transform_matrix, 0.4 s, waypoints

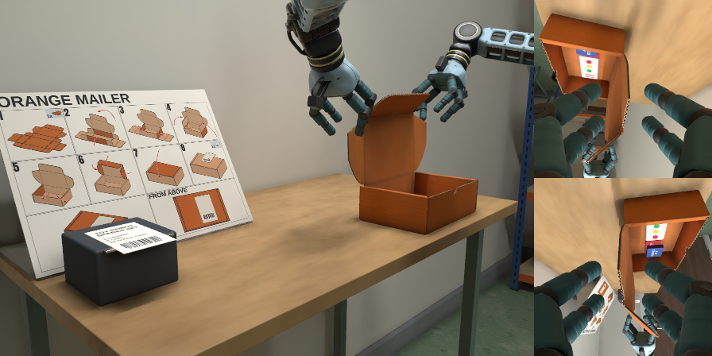R 514 -240 988, 6 64 -77, -99 11 1, 39, tips 19 -27 131, 19 28 132, -19 27 131, -19 -27 131. L 504 105 984, 11 -60 -79, 98 22 -3, 38, tips 19 27 131, 19 -27 131, -19 -27 131, -19 28 131. Base. Camera -29 841 1057, 70 -69 -19, -70 -71 -1
right matrix: -0.092 -0.994 0.063 0.514 -0.763 0.111 0.637 -0.240 -0.640 0.011 -0.768 0.988; gripper: 0.039; thumb: 0.019 -0.027 0.131; index: 0.019 0.028 0.132; middle: -0.019 0.027 0.131; ring: -0.019 -0.027 0.131
left matrix: -0.191 0.975 0.112 0.504 0.771 0.220 -0.598 0.105 -0.608 -0.027 -0.794 0.984; gripper: 0.038; thumb: 0.019 0.027 0.131; index: 0.019 -0.027 0.131; middle: -0.019 -0.027 0.131; ring: -0.019 0.028 0.131
base: 0.000 0.000 0.000

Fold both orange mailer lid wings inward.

right matrix: -0.092 -0.994 0.063 0.514 -0.762 0.111 0.638 -0.240 -0.641 0.011 -0.767 0.988; middle: -0.019 0.028 0.132
left matrix: -0.103 0.992 0.077 0.508 0.757 0.128 -0.641 0.102 -0.646 -0.008 -0.764 0.988; thumb: 0.019 0.028 0.131; ring: -0.019 0.027 0.131
